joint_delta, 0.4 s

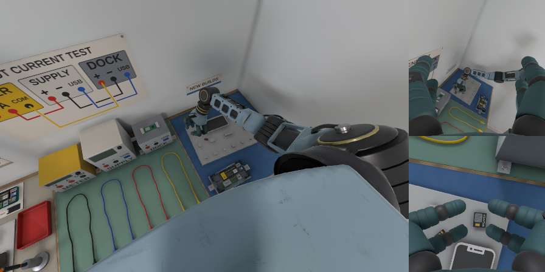R joints 29 23 -31 62 62 -78 -2, 503 -169 48, -5 47 -88, 98 17 4, 23, tips 19 -19 109, 19 20 109, -19 19 109, -19 -20 109. L joints 42 52 18 94 -51 94 -99, 427 313 651, 25 -96 -7, -88 -26 40, 112, tips 19 66 131, 19 -66 131, -19 -66 131, -19 66 131. Torso joints 899. Base. Head -28 60. Camera 113 -30 720, 44 -24 -87, -48 -88 0

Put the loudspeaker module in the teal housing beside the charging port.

R518469510424504523516501t500500500i500500500m500500500r500500500 L499500501500501500500500 B500500500
